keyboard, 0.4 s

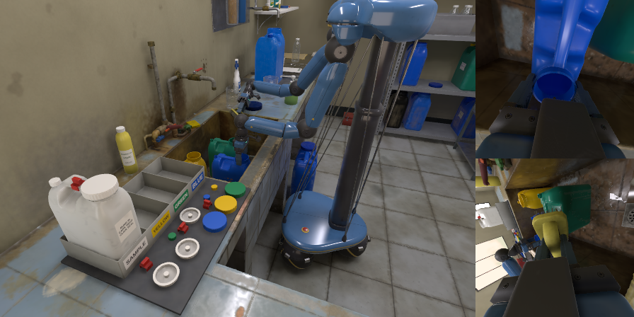R 6 667 1621, -37 59 -72, 20 80 56, 24. L 13 770 1214, 0 100 0, 35 0 94, 76. Base. Camera 1039, -1 53 85, 100 1 0

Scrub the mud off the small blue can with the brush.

R> x10 L> d1 r6 x10
